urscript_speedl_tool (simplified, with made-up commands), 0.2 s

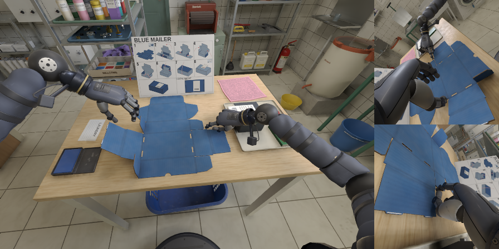R 152 533 453, -6 95 31, -94 -16 31, 0, tips 33 78 95, 28 110 121, 5 40 64, -10 37 59, -22 38 55. L -211 364 357, 8 100 6, -99 8 -9, 46, tips 15 -16 124, 21 -78 125, 4 -77 125, -12 -78 122, -28 -80 109. Base. Camera 534, 0 74 67, 100 0 0

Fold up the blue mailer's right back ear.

right: speedl(in_tool([0.017, 0.034, 0.010, 0.00, 0.00, 0.00]), a=5)
right: rq_move(255)
right: set_thumb([0.000, 0.000, 0.000])
right: set_index([0.000, 0.000, 0.000])
right: set_middle([0.000, 0.000, 0.000])
right: set_ring([0.000, 0.000, 0.000])
right: set_little([0.000, 0.000, 0.000])
left: speedl(in_tool([0.000, 0.000, 0.000, 0.00, 0.00, 0.00]), a=5)
left: rq_move(147)
left: set_thumb([0.000, -0.015, -0.005])
left: set_index([0.000, 0.013, -0.001])
left: set_middle([0.000, 0.003, 0.000])
left: set_ring([0.000, 0.000, 0.000])
left: set_little([0.000, 0.000, 0.000])
set_base([0.000, 0.000, 0.00])
